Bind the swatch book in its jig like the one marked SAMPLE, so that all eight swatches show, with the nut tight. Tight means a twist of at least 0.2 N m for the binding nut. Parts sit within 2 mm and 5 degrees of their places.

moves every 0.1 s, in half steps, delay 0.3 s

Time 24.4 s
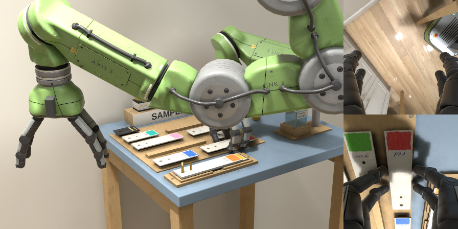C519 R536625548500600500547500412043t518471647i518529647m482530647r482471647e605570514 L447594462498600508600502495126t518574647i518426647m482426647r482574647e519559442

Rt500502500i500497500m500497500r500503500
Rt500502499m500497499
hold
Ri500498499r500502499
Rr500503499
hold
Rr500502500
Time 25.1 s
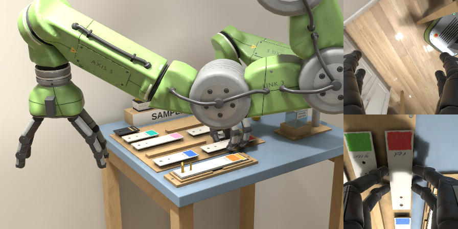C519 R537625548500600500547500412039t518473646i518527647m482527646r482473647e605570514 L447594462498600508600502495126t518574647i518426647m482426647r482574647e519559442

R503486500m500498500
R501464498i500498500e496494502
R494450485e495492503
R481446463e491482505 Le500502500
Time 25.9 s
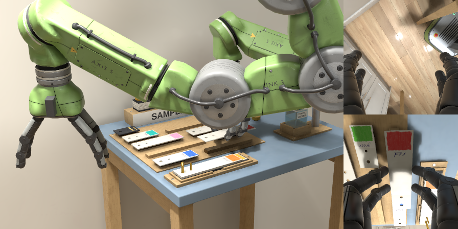C519 R534615542500600500547500412038t518473646i518527646m482527646r482473647e605568515 L447594462498600508600502495126t518574647i518426647m482426647r482574647e519559442

R456498413
R464498428
R477506449
R488518471
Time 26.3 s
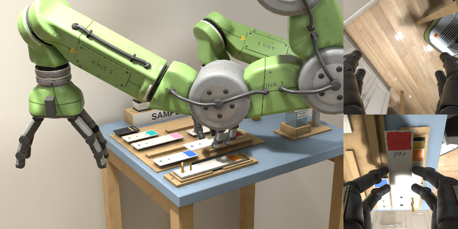C519 R523613523501600501547500412038t518473646i518527646m482527646r482473647e599568516 L447594462498600508600502495126t518574647i518426647m482426647r482574647e518560442

R495520488
R498510496
hold
hold
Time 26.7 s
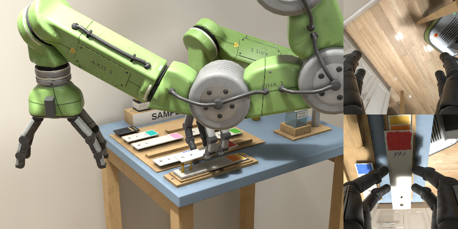C519 R519616514501600500547500412038t518473646i518527646m482527646r482473647e594569515 L447594462498600508600502495126t518574647i518426647m482426647r482574647e519560442

hold
R503502500
R503504500
R503504500t500501500
R501506498
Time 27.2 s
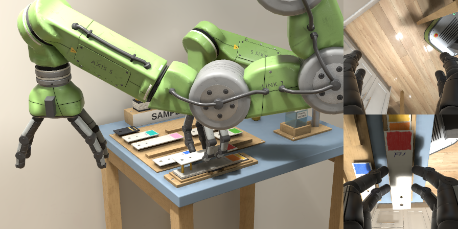C519 R518617514500600500547500412038t518473646i518527646m482527646r482473647e593570515 L447594462498600508600502495126t518574647i518426647m482426647r482574647e518560442

R501510498
R503514500
R503516500
R503516500
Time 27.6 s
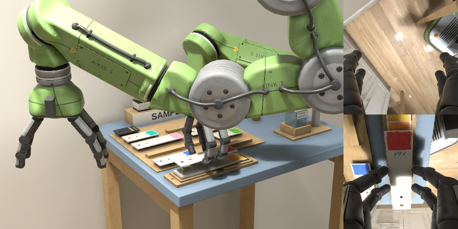C519 R518618514500600500547500412038t518473646i518527646m482527646r482473647e593571515 L447594462498600508600502495126t518574647i518426647m482426647r482574647e518560442

R503516500
R503516500
R502510501
hold
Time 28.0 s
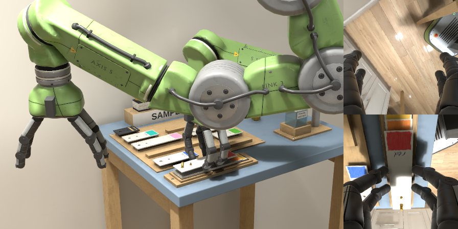C519 R518622514501600500547500412038t518473646i518527646m482527646r482473647e594573515 L447594462498600508600502495126t518574647i518426647m482426647r482574647e518560442

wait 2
Ri500499500m500499500r500501500
Rt500499500i500499500m500499500r500501500
R503498500i500501500m500501500r500499500
Rt500498500i500502500m500502500r500498500
hold
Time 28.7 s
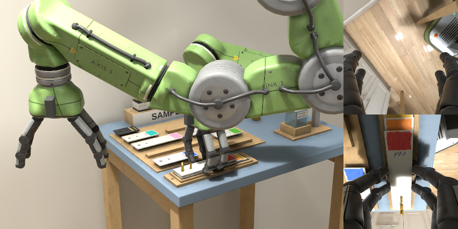C519 R518624514500600500547500412039t518473646i518527646m482527647r482473647e594574515 L447594462498600508600502495126t518574647i518426647m482426647r482574647e518560442

Ri500502500m500502500r500498500
R501488498
R501468498
R494456513i500501500
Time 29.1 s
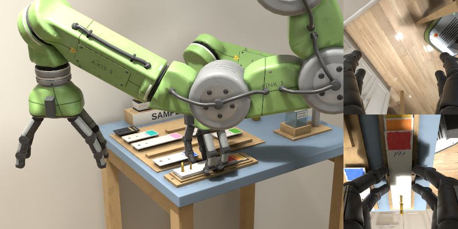C519 R518623514500600500547500412042t518471646i518528646m482529647r482471647e594574515 L447594462498600508600502495126t518574647i518426647m482426647r482574647e518560442

R479454534
R465466557
R453482575
R446494583
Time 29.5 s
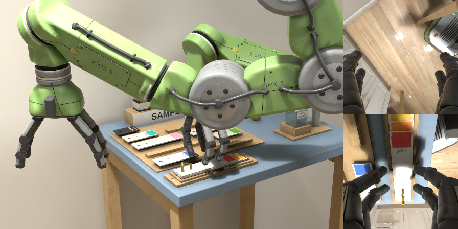C519 R517617516500600500547500412043t518471646i518530646m482530647r482470647e593571515 L447594462498600508600502495126t518574647i518426647m482426647r482574647e518560442

R444498586
R446500586
R445500587
R448502584
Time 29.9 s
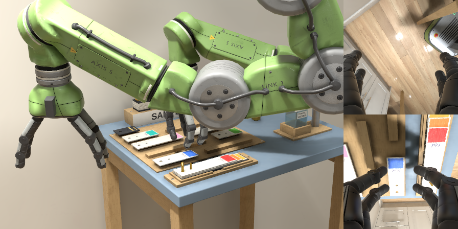C519 R507614531501600499547499412044t518471646i518530646m482530647r482470647e582568518 L447594462498600508600502495126t518574647i518426647m482426647r482574647e518560442

R449506580
R461518562
R479534534
R495536512
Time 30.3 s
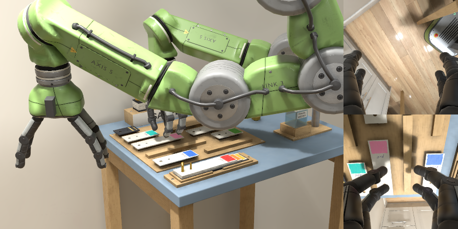C519 R495614549501600499547499412044t518471646i518530646m482530647r482470647e569565526 L447594462498600508600502495126t518574647i518426647m482426647r482574647e519560442

hold
R503504497
R501500498
hold
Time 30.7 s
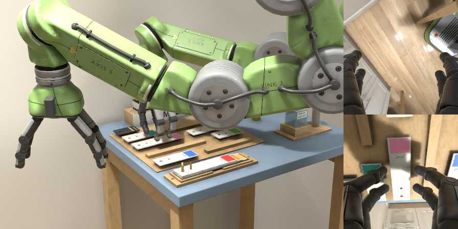C519 R491620556501600499547499412044t518470646i518530646m482530647r482470647e562565530 L447594462498600508600502495126t518574647i518426647m482426647r482574647e519560442

R502506501
R501516498500498500500
R503522497
R504520498
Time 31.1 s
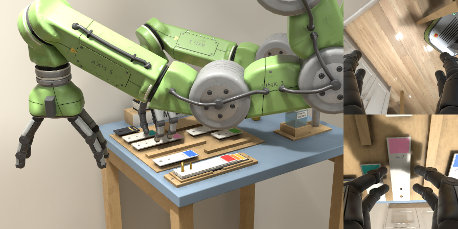C519 R491621556500600500547500412044t518470646i518530646m482530647r482470647e563566530 L447594462498600508600502495126t518574647i518426647m482426647r482574647e519560442

R503514500
hold
hold
hold
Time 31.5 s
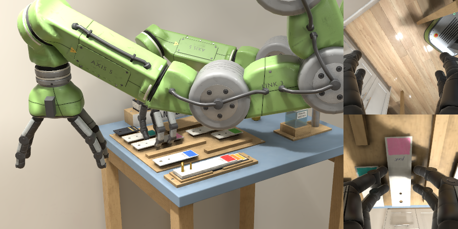C519 R491624556501600500548500412044t518470646i518530646m482530647r482470647e563568530 L447594462498600508600502495126t518574647i518426647m482426647r482574647e519560442

Rt500504500i500496500m500496500r500504500
Rt500501500i500497499m500497499r500503499
Rt500501500i500498500m500498500r500502500
Rt500501500i500498500m500498500r500503500
Rm500498500r500503500
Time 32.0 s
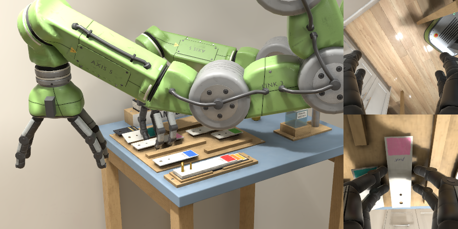C519 R491625556501600500548500412042t518471646i518529646m482529647r482471647e563568530 L447594462498600508600502495126t518574647i518426647m482426647r482574647e519560442

hold
R503486500
R503464500
R512448486
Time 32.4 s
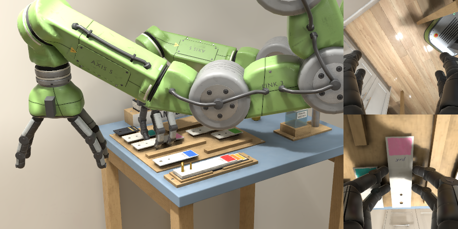C519 R491625556501600500548500412039t518473646i518527646m482527647r482473647e563568530 L447594462498600508600502495126t518574647i518426647m482426647r482574647e519560442

R525446464
R540458437
R553480419
R559494408
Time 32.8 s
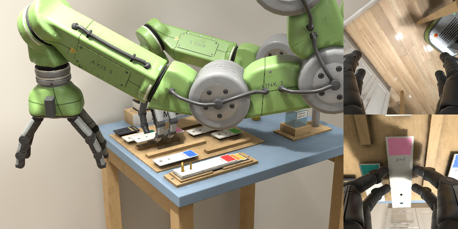C519 R491621556500600500548500412039t518473646i518527647m482527647r482473647e564566529 L447594462498600508600502495126t518574647i518426647m482426647r482574647e519560442

R560500407
R560500407
R560500407
R554500414
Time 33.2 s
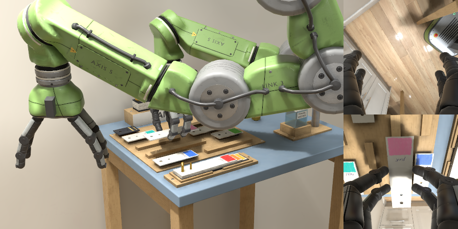C519 R501614539500600500548501412039t518473646i518527647m482527647r482473647e575567522 L447594462499600508600502495126t518574647i518426647m482426647r482574647e519560442

R545500431498502499500
R532508449
R520518470e518498497 Le500502500
R512520486
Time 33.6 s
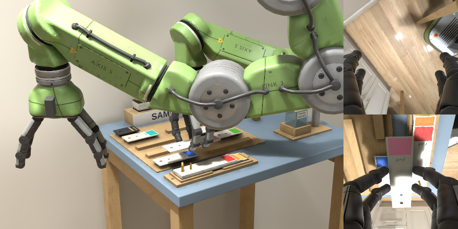C519 R511613522500600501548501412039t518473646i518527647m482527647r482473647e587570516 L447594462499600508600502495126t518574647i518426647m482426647r482574647e518560442

R505512497
R503504500
hold
hold
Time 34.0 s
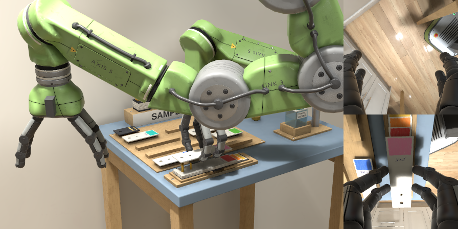C519 R517616513500600500547500412039t518473646i518527647m482527647r482473647e592570515 L447594462498600508600502495126t518574647i518426647m482426647r482574647e518560442

R503502500
R503504500500498500500
R501508498
R501510498
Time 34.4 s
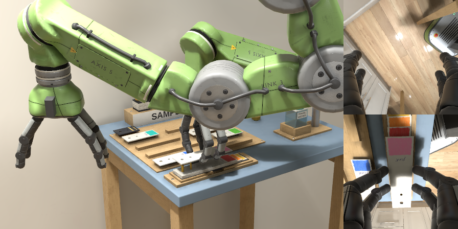C519 R517617513500600500547500412039t518473646i518527647m482527647r482473647e592570515 L447594462498600508600502495126t518574647i518426647m482426647r482574647e518560442

R503514500
R503518500
R503522500
R503520500
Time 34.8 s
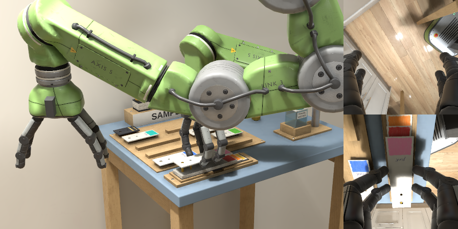C519 R517619513500600500548500412039t518473646i518527647m482527647r482473647e592571515 L447594462498600508600502495126t518574647i518426647m482426647r482574647e518560442

R503512500
Rr500502499
hold
hold
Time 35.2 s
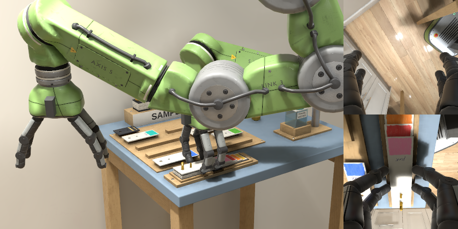C519 R517623513500600500548500412038t518473646i518527646m482527647r482473647e592573515 L447594462498600508600502495126t518574647i518426647m482426647r482574647e518560442

Rm500499500r500501500
Ri500499500m500499500r500500501
Rt500499500i500501500m500501500r500499500
Rt500498500i500502500m500502500r500498500
Rt500498500i500503500
Ri500502500m500502500
R502488501t500499500r500498500
R502466501r500499500
R504454514
R508454540
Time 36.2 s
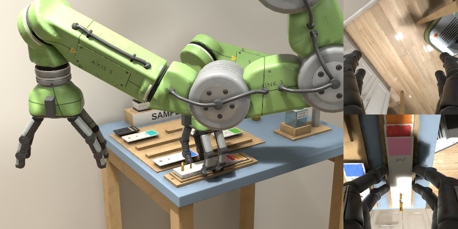C519 R517623513500600500548500412043t518471646i518529647m482529647r482471647e593574515 L447594462498600508600502495126t518574647i518426647m482426647r482574647e518560442

R512468570
R515484591
R517496601
R518500604
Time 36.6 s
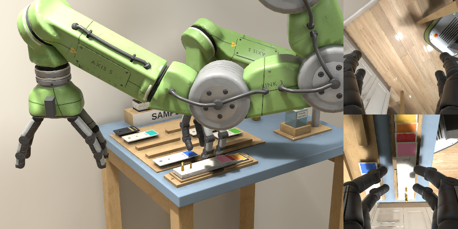C519 R517615518500600500548500412043t518470646i518530647m482530647r482470647e593570516 L447594462498600508600502495126t518574647i518426647m482426647r482574647e518560442

R516500605
R516500605
R518500604
R518500604503502500500
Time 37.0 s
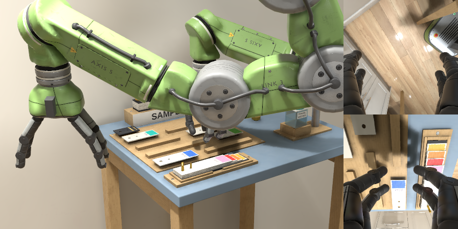C519 R521614539500600499548499412043t518470646i518530647m482530647r482470647e593568518 L447594462498600508600502495126t518574647i518426647m482426647r482574647e518560442

R516502602
R516506599
R514518577
R508534543
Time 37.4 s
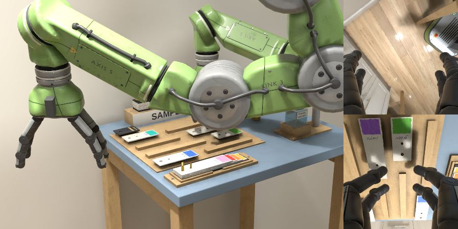C519 R524614561500600499547499412043t518470646i518530647m482530647r482470647e590567523 L447594462498600508600502495126t518574647i518426647m482426647r482574647e518560442

R503536515
R502518501502500501500
hold
hold
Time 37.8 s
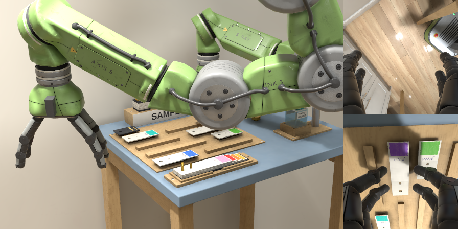C519 R526618575501600499547499412044t518470646i518530647m482530647r482470647e586567528 L447594462498600508600502495126t518574647i518426647m482426647r482574647e519560442

hold
R499512502
R497522503
R502524501
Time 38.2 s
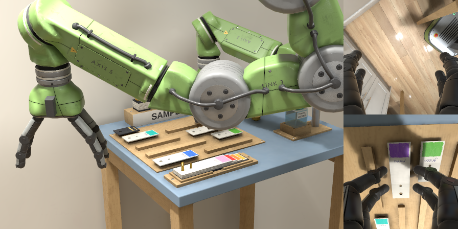C519 R526620575500600500547500412043t518470646i518530647m482530647r482470647e586569528 L447594462498600508600502495126t518574647i518426647m482426647r482574647e519560442

R502518501
hold
hold
hold
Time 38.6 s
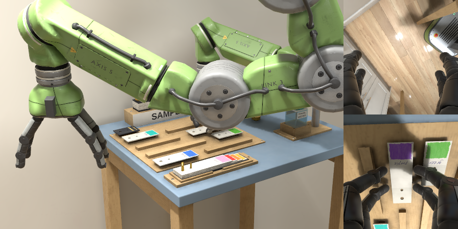C519 R526625575500600500547499412043t518470646i518530647m482530647r482470647e586570528 L447594462498600508600502495126t518574647i518426647m482426647r482574647e518560442

Rt500501500i500499500m500499500r500501500
Ri500497499m500497499r500503499
Rt500502500i500498500m500498500r500503500
Ri500498500m500497500r500503500
Ri500498500m500498500r500502500
Ri500499500m500499500r500501500
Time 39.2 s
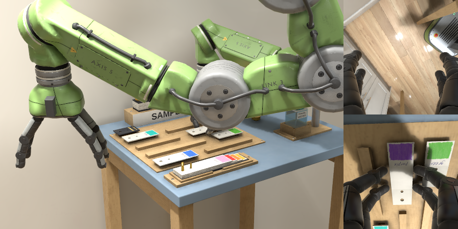C519 R526625575500600500547500412042t518471646i518529646m482529647r482471647e586571528 L447594462498600508600502495126t518574647i518426647m482426647r482574647e519560442

Rt500501500i500498500m500498500r500503500
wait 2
Rr500502499
R503488497
R503464497
R499448483
R495446454
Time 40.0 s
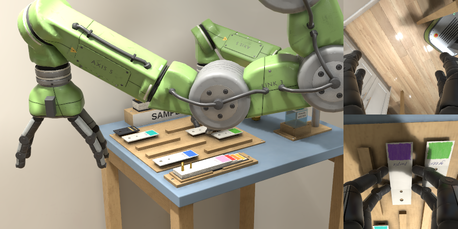C519 R526625575500600500547500412039t518473646i518527647m482527647r482473647e586571528 L447594462498600508600502495126t518574647i518426647m482426647r482574647e519560442

R489460423
R486480402
R485494391
R485500388
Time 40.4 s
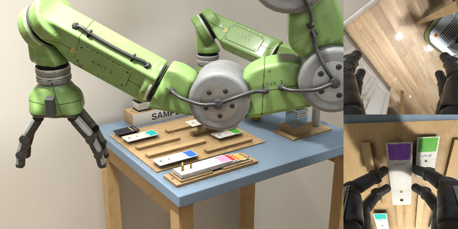C519 R525616571500600500547500412039t518473646i518527647m482527647r482473646e587568527 L447594462498600508600502495126t518574647i518426647m482426647r482574647e519560442

R483500386
R483500386
R485500388
R485498391m500498499
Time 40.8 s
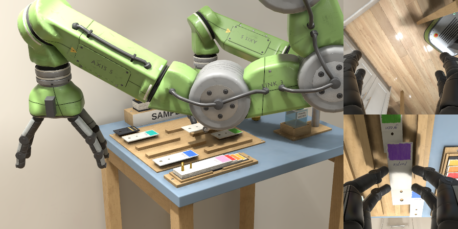C519 R521614549500600501547501412039t518473646i518527647m482527647r482473646e591568520 L447594462498600508600502495126t518574647i518426647m482426647r482574647e518560442

R486498399
R489500417
R492508441
R496518465
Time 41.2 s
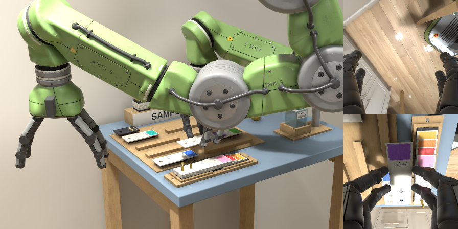C519 R518614526500600501547501412039t518473646i518527647m482527647r482473646e592570517 L447594462498600508600502495126t518574647i518426647m482426647r482574647e518560442

R499518483
R502510494
hold
hold
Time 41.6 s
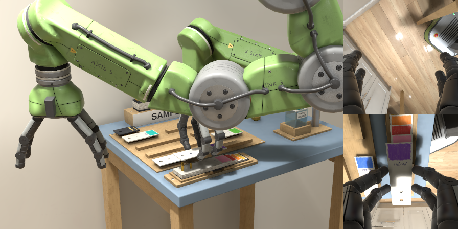C519 R515615513500600501547500412039t518473646i518527647m482527646r482473646e590572515 L447594462498600508600502495126t518574647i518426647m482426647r482574647e518560442

hold
R502502501
R502504501
R502506501
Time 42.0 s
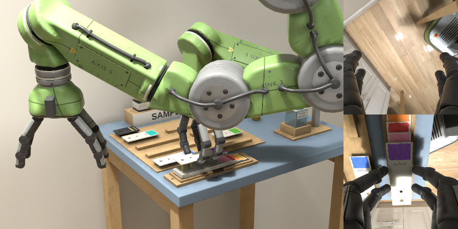C519 R515617512500600500547500412039t518473646i518527647m482527646r482473646e590573515 L447594462498600508600502495126t518574647i518426647m482426647r482574647e518560442

R502508501
R503514500
R501516498
R501518498
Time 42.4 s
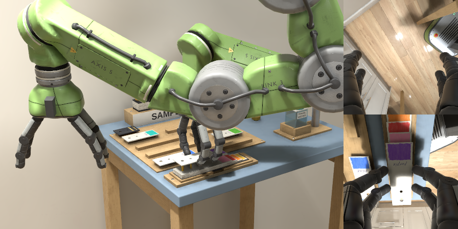C519 R515618512500600500547500412039t518473646i518527647m482527646r482473646e590573515 L447594462498600508600502495126t518574647i518426647m482426647r482574647e518560442

R503518500
R503512500
R503504500
hold
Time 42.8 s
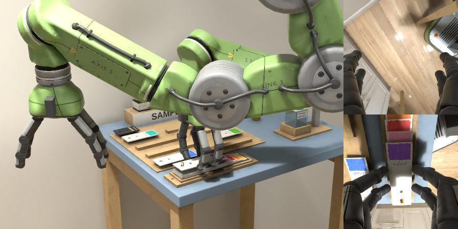C519 R515621512500600500547500412039t518473646i518527647m482527646r482473646e590575515 L447594462498600508600502495126t518574647i518426647m482426647r482574647e518560442

hold
Ri500499500m500499500r500501500
Ri500500501m500500501r500501500
Rt500499500i500501500m500501500r500499500
Rt500498500i500502500m500502500r500498500
hold
Ri500502500r500498500
R502486501
R502464501
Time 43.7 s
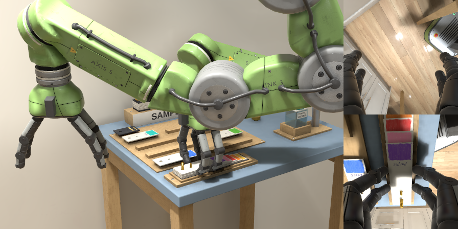C519 R515623512500600500547500412041t518471646i518528647m482529647r482472647e591576515 L447594462498600508600502495126t518574647i518426647m482426647r482574647e518560442

R490454515
R468460541
R447476563
R437494575
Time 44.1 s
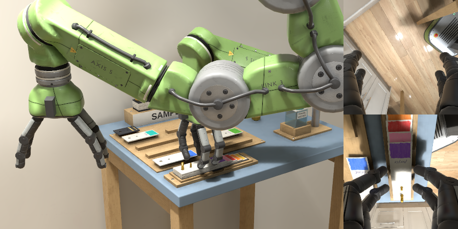C519 R515618512500600500547500412043t518471646i518530647m482529647r482471647e590574515 L447594462498600508600502495126t518574647i518426647m482426647r482574647e518560442

R449514564
R472534539
R493536515
R502520501
